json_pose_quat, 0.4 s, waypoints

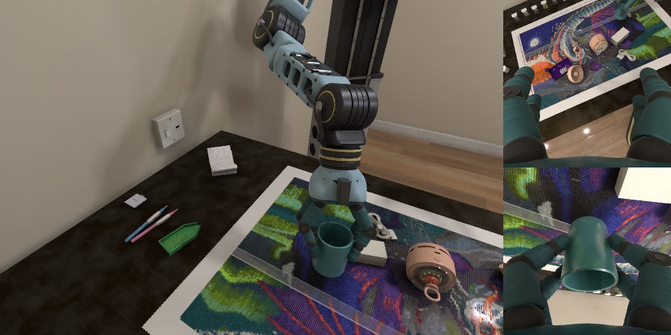R 549 -388 86, 37 -12 -92, 33 94 1, 38, tips 19 -25 130, 19 29 131, -19 29 131, -19 -25 130. L 509 34 305, 35 -65 -67, -92 -37 -13, 112, tips 19 66 131, 19 -66 131, -19 -66 131, -19 66 131. Camera 795 -571 444, -80 17 -58, 22 98 -1
{"right": {"position": [0.549, -0.388, 0.086], "rotation": [0.198, 0.164, 0.966, -0.030], "gripper": 0.038, "thumb": [0.019, -0.025, 0.130], "index": [0.019, 0.029, 0.131], "middle": [-0.019, 0.029, 0.131], "ring": [-0.019, -0.025, 0.130]}, "left": {"position": [0.509, 0.034, 0.305], "rotation": [0.177, 0.742, -0.533, 0.366], "gripper": 0.112, "thumb": [0.019, 0.066, 0.131], "index": [0.019, -0.066, 0.131], "middle": [-0.019, -0.066, 0.131], "ring": [-0.019, 0.066, 0.131]}}

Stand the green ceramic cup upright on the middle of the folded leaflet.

{"right": {"position": [0.417, -0.433, 0.137], "rotation": [0.173, 0.381, 0.906, -0.063], "gripper": 0.024, "thumb": [0.019, -0.011, 0.126], "index": [0.019, 0.005, 0.123], "middle": [-0.019, 0.005, 0.123], "ring": [-0.019, -0.002, 0.122]}, "left": {"rotation": [0.176, 0.742, -0.533, 0.367]}}
